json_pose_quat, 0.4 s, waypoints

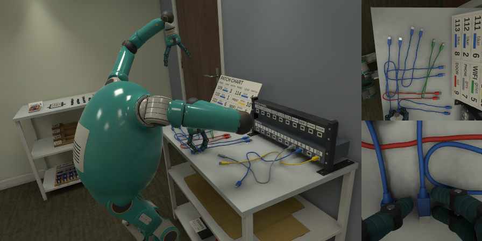R 326 -103 817, 1 -4 -100, 96 -27 2, 18, tips 0 -18 145, 12 18 147, -12 18 147. L 456 206 1234, 18 5 -98, 95 -27 15, 126, tips 0 75 145, 12 -74 147, -12 -74 147. Base. Camera -347 -1053 1413, 49 80 -35, 82 -56 -11
{"right": {"position": [0.326, -0.103, 0.817], "rotation": [0.016, 0.796, 0.605, -0.008], "gripper": 0.018, "thumb": [0.000, -0.018, 0.145], "index": [0.012, 0.018, 0.147], "middle": [-0.012, 0.018, 0.147]}, "left": {"position": [0.456, 0.206, 1.234], "rotation": [0.032, 0.794, 0.601, 0.086], "gripper": 0.126, "thumb": [0.000, 0.075, 0.145], "index": [0.012, -0.074, 0.147], "middle": [-0.012, -0.074, 0.147]}, "base": [0.000, 0.000, 0.000]}

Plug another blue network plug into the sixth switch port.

{"right": {"position": [0.327, -0.102, 0.814], "rotation": [0.017, 0.797, 0.604, -0.006], "gripper": 0.005, "thumb": [0.000, -0.011, 0.145], "index": [0.012, 0.010, 0.147], "middle": [-0.012, 0.010, 0.147]}, "left": {"position": [0.457, 0.206, 1.234]}, "base": [0.000, 0.000, 0.001]}
